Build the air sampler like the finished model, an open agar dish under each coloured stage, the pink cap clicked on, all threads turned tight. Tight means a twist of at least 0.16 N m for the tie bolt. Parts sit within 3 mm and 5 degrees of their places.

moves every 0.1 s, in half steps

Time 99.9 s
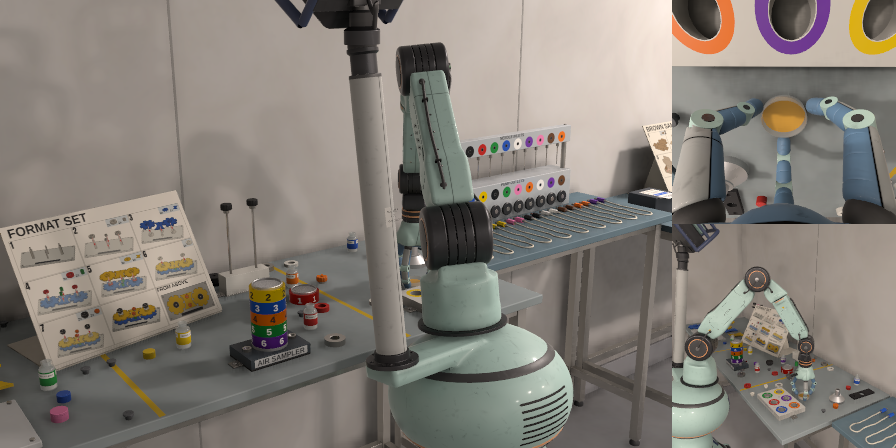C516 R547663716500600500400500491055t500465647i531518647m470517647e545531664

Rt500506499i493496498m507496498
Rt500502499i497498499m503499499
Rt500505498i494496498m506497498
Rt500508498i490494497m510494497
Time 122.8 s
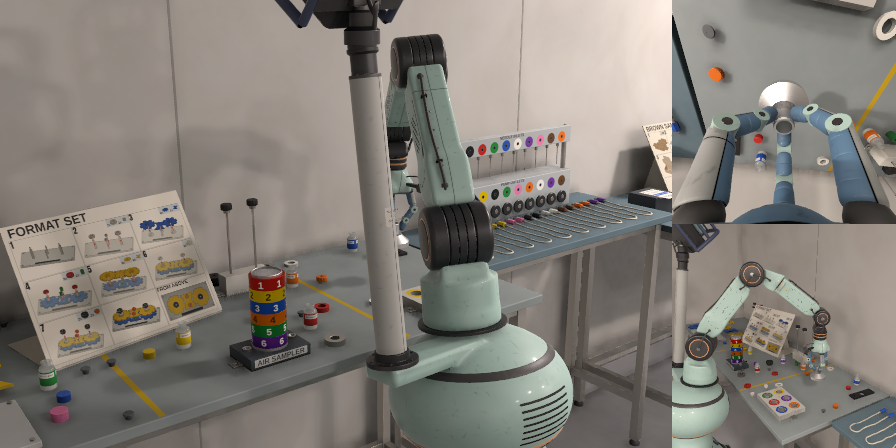C516 R535633729501600501403501477018t500483646i515508646m486509646e542525655

R444472408497504501500
R443472410
R442474408497502501500m516489490
R442472408497504501500
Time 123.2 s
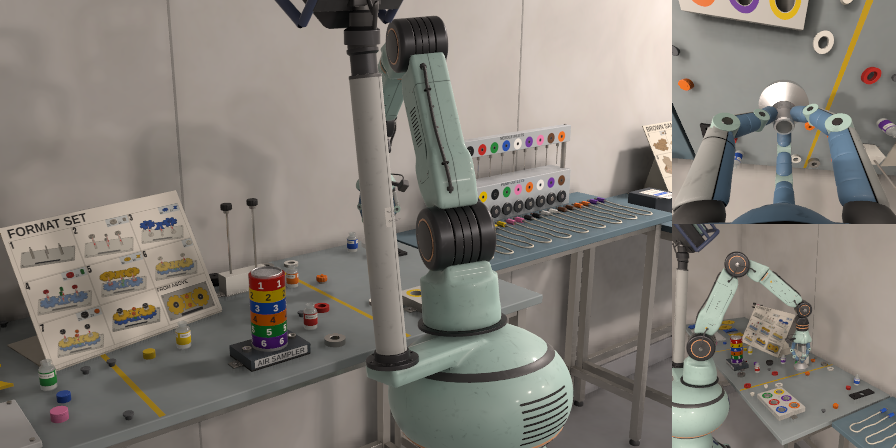C516 R522627709500600501402500479018t500483646i515508646m486508646e540516639

R444472408497504501500
R443472410497504501500
R443472410
R444472408498502499500
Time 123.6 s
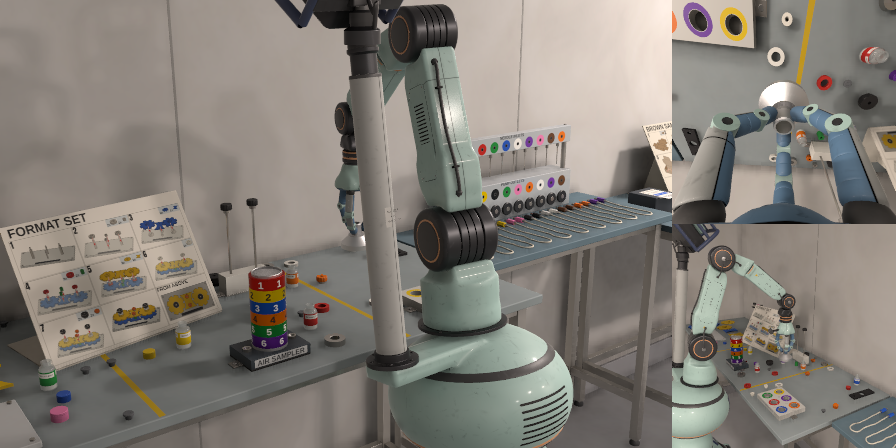C516 R510621689500600501402500482018t500483646i514508646m485508646e542511623

R442472408498504499500
R442472408
R441472409497502501500
R441472409497504501500
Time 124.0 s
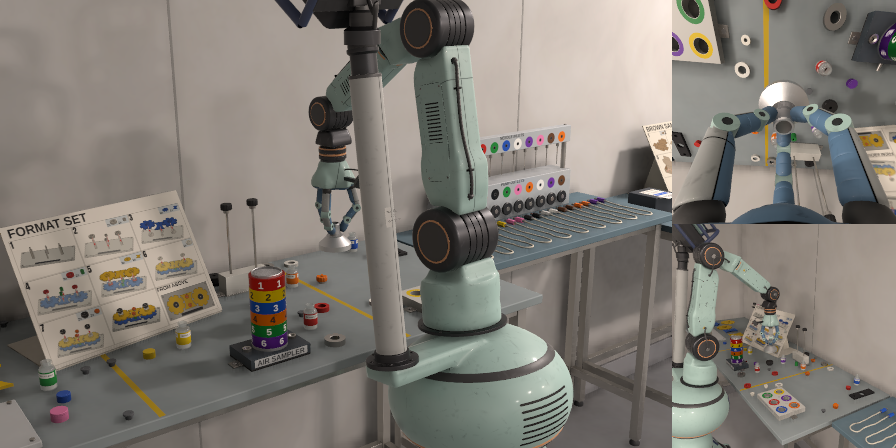C516 R497615669501600501401501484018t500483646i514508646m485508646e547509613

R442472408
R442472408497502501500
R442472408497504501500
R440472407
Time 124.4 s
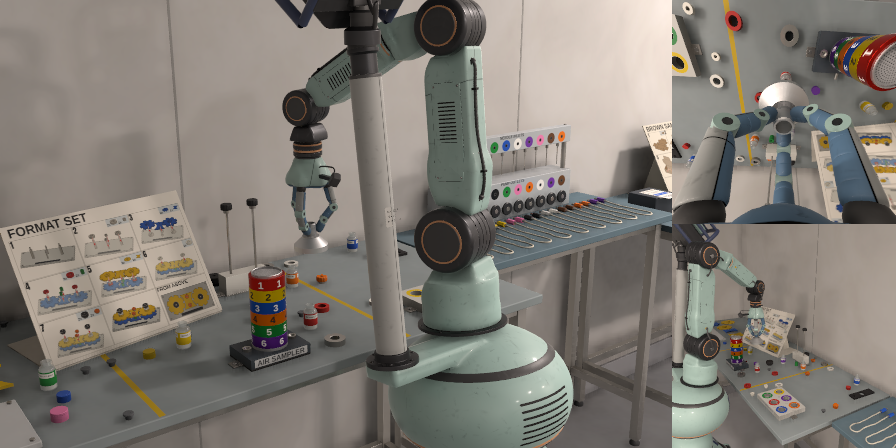C516 R485609649501600501401501486018t500483646i514508646m485508646e552508610

R442476408497502501500
R440478407497504501500
R441480409i484489490
R446484418497502501500
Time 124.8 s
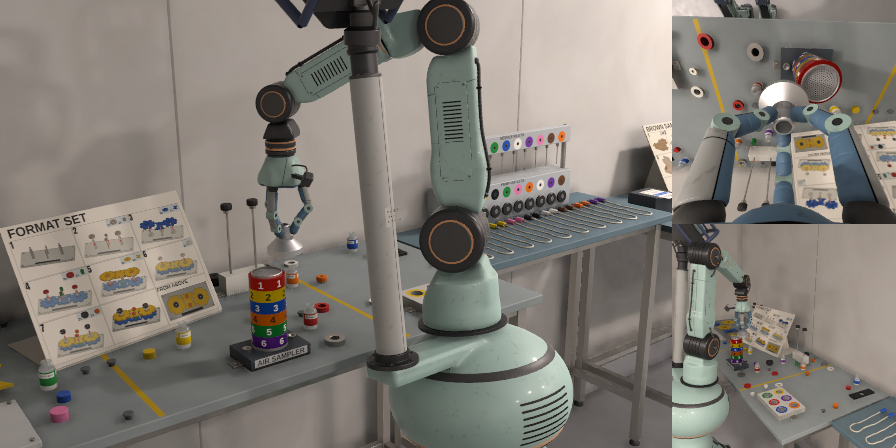C516 R473605629500600501401501489018t500483646i514508646m485508646e551508612

R460488437497502501500
R473492460497504501500
R485496478
R491498490
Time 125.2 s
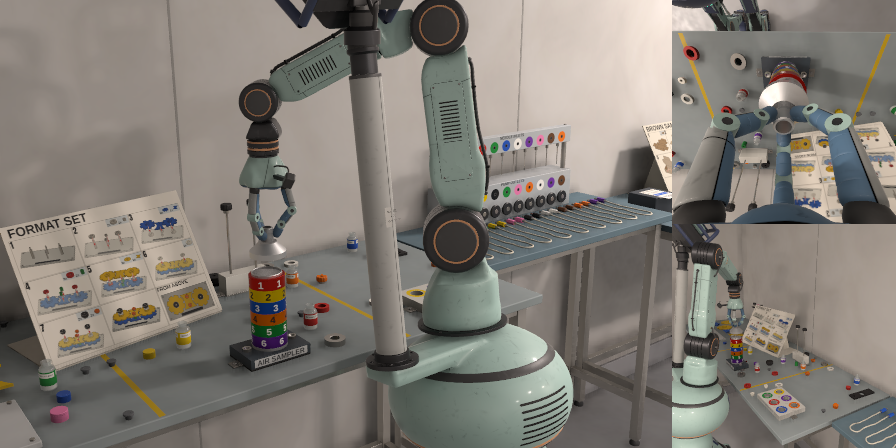C516 R466603619500600500400500491018t500483646i515508646m485508646e547509613

hold
hold
hold
hold
hold
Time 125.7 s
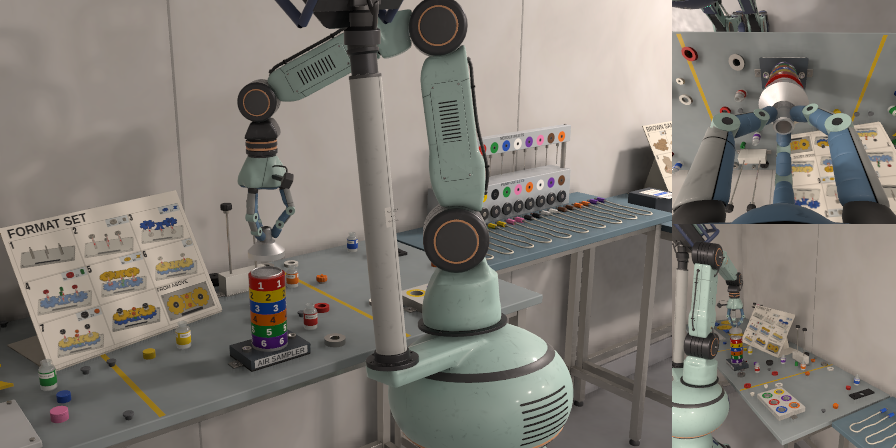C516 R466603619500600500400500491018t500483646i515508646m485508646e547509613

R499512502
R499526502
R497530501
R500528500
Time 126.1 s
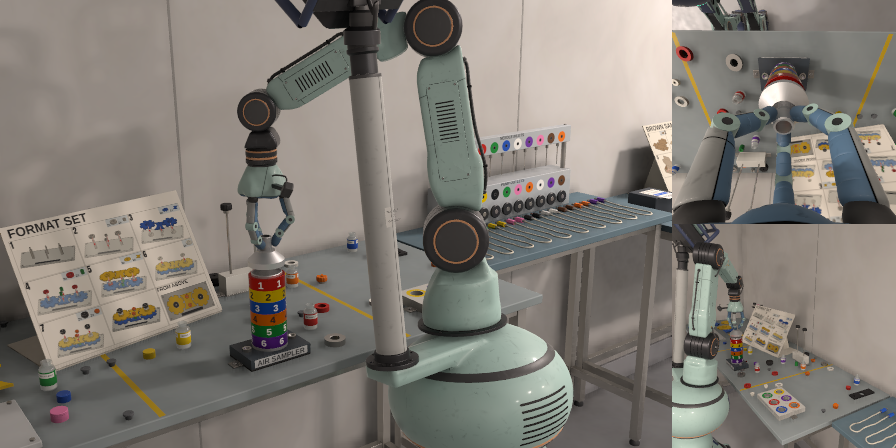C516 R466608619500600500400500491018t500483646i515508646m485508646e545509613

R500522500
R500516500
R500514500
R503510499
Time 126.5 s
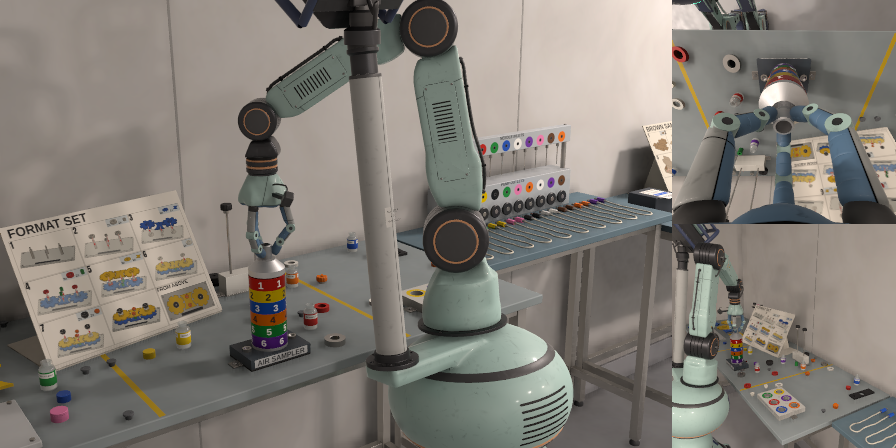C516 R466612619500600500400500491018t500483646i515508646m485508646e543509614

hold
R500502500
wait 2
Ri484491490m515490491
Rt500503499i493496497m506496498
Rt500479506i516509506m484509506
Rt500456507i534520507m466520507
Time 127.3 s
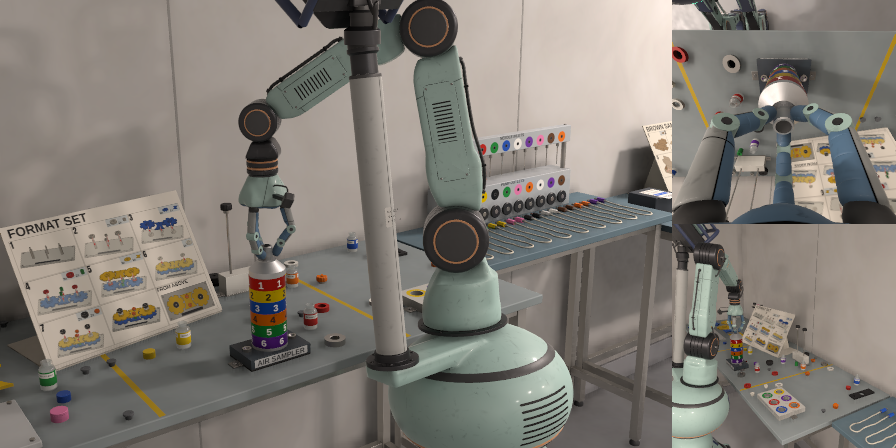C516 R466612619500600500400500491024t500479648i517509647m483509647e543509614

Rt500445502i547528502m450529501
Rt500458495i534520498m459524496
Rt500476493i527516493m474515493
Rm488507496
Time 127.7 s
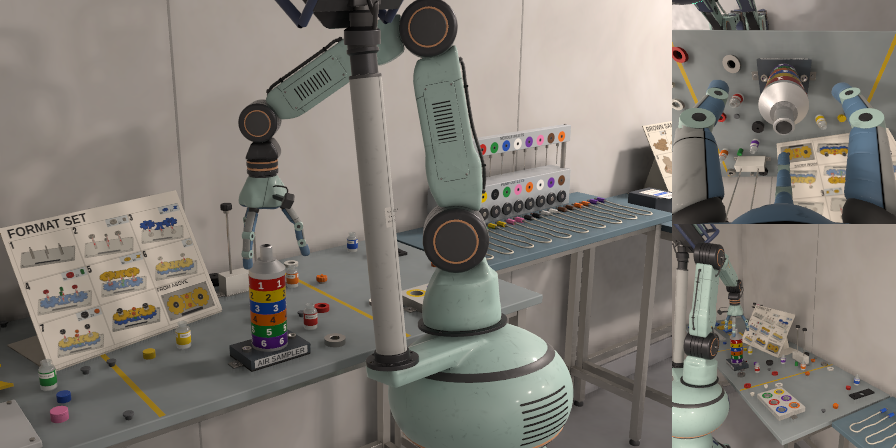C516 R466612619500600500400500491135t500422648i562536650m434538649e542509614

hold
Rt500499500
Rt500499500
Rt500503500i497498500m503498500
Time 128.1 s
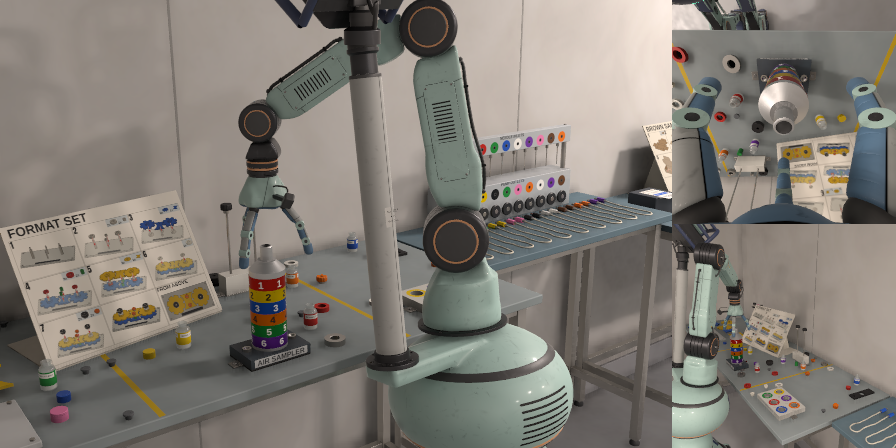C516 R466612619500600500400500491142t500418647i571541646m429541647e542509614

R498500504502504501500t500513500i489494500m511494500
R498500506502510501500
R496500509500514500500t500510500i490494500m509495500
R494500513500514500500t500506500i490494500m509495500
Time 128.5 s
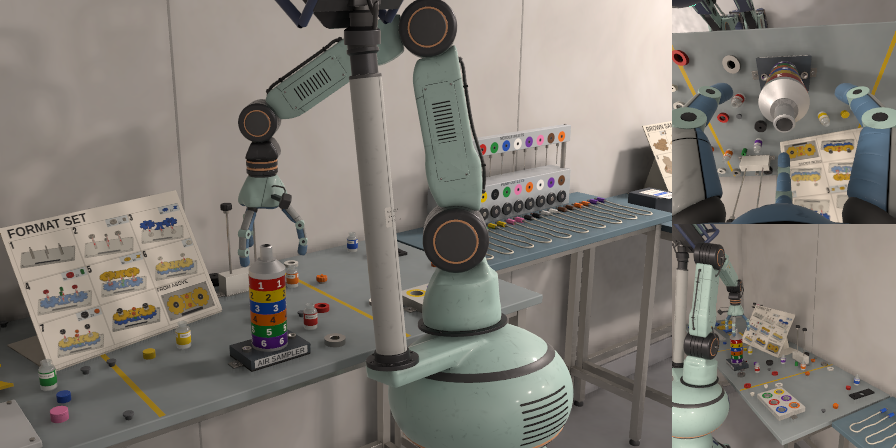C516 R465612620500600500400500497122t500431647i559534647m440534647e542509614

R493500517502514501500t500505500i490494500m509495500
R489500519502514501500t500505500i490494500m509495500
R489500521502514501500t500506500i490494500m509495500
R487500525500514500500t500507500i490494500m509495500
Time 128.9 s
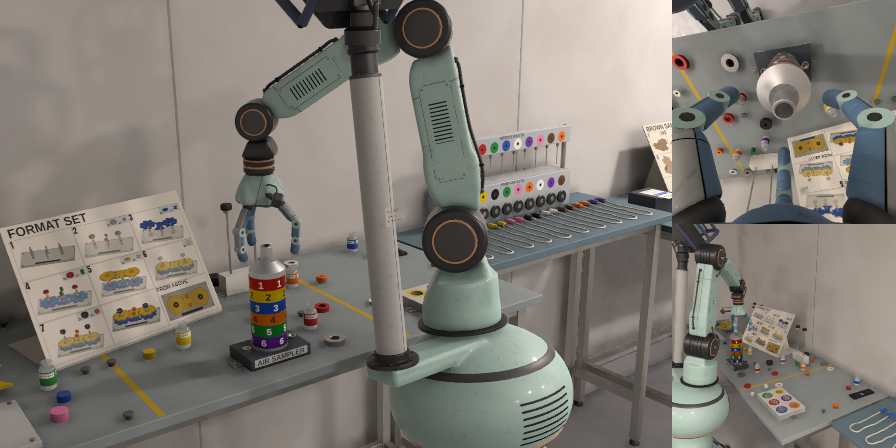C516 R463612624499600501400499508100t500438647i547527647m451528647e540510614

R488500528500514500500t500508500i490494499m509495500
R487500529502514501500t500509500i490494494m510495498
R486500529502514501500t500509500i494497497m510494494
R486500529502514501500t500508500i495498495m504497498
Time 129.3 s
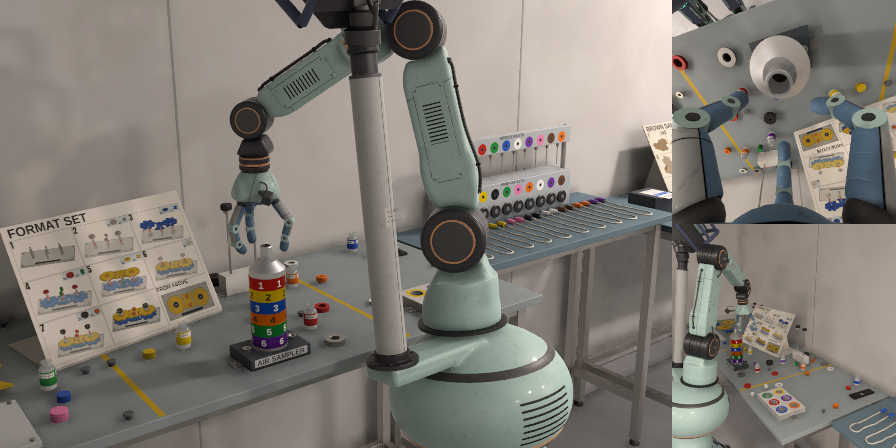C516 R460612630499600502402499518074t500449647i535520643m463522645e537510615

R486498529502514501500t500510496i498499497m504497495
R487500529502514501500i500499500m501500500
R488500528502514501500t500504500i494496498m508496496
R487500525502514501500t500504496i500500499m501500498
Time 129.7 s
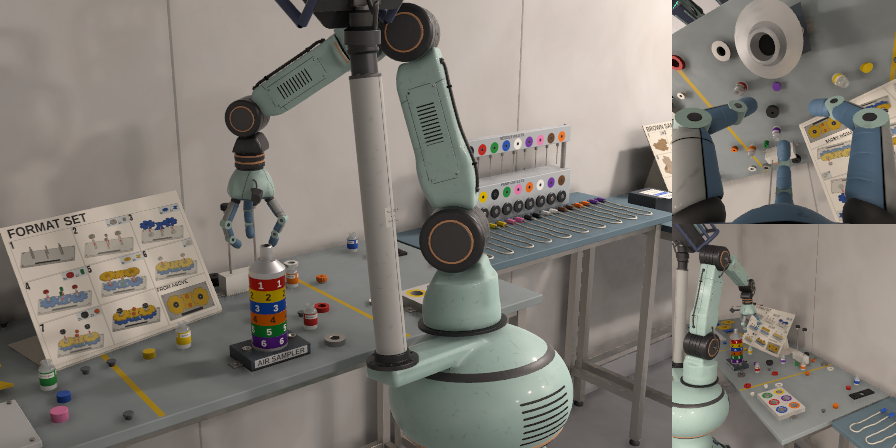C516 R457612637499600503404498529062t500458644i533518641m467519642e534511617

R488500523502514501500t500505499i496498499m504498499
R491500522500514500500t500501498i503502500m498501500
R492500518500514500500t500501499i500500499m500500499
R494500515503514499500t500506497i494497497m506497497
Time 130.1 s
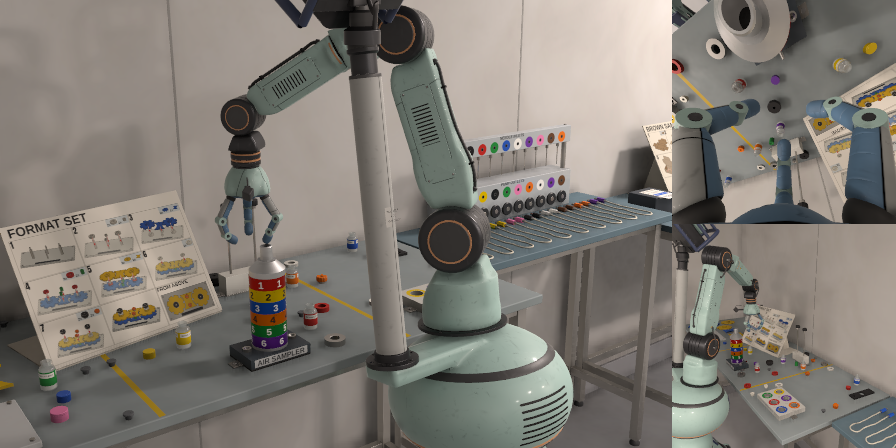C516 R455612641499600503408498539058t500462642i532518640m469518640e531512618

R494500513503514499500t500500498i501501500m498501500
R493500510502514501500
R494500508502514501500
R497500507502514501500m498501500
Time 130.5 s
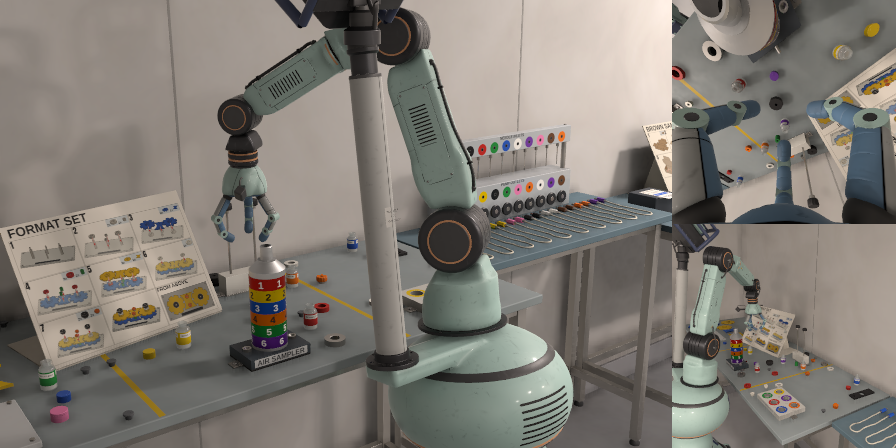C516 R454612644500600505413498549059t500462640i532518640m468519640e529513619

R498500504500510500500
hold
R500500500
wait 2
B500497497
